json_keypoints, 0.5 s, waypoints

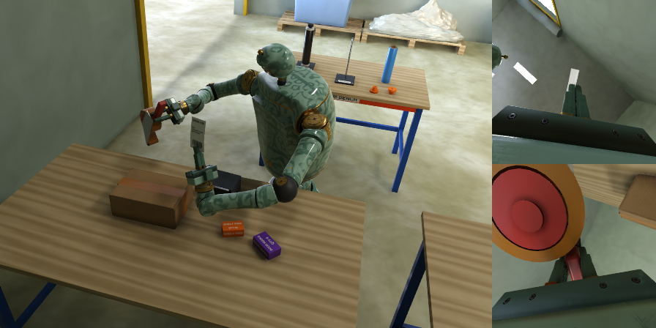R 602 -257 230, 98 20 -1, -17 81 -56, 22. L 587 167 308, -1 -43 90, 96 26 13, 0. Base. Camera 1107 1372 1149, -42 -71 -57, -87 49 5
{"right": {"points": [484.1, -280.6, 231.5, 605.3, -273.9, 241.9, 598.2, -240.1, 218.3]}, "left": {"points": [588.7, 218.1, 199.9, 596.9, 169.6, 309.8, 577.8, 164.4, 307.1]}, "base": [0.0, 0.0, 0.000]}

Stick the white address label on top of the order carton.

{"right": {"points": [483.8, -280.5, 232.3, 603.2, -265.1, 236.9, 599.7, -248.6, 225.2]}, "left": {"points": [587.6, 180.0, 220.3, 642.5, 163.2, 326.2, 624.5, 167.0, 334.2]}, "base": [0.0, 0.1, 0.000]}
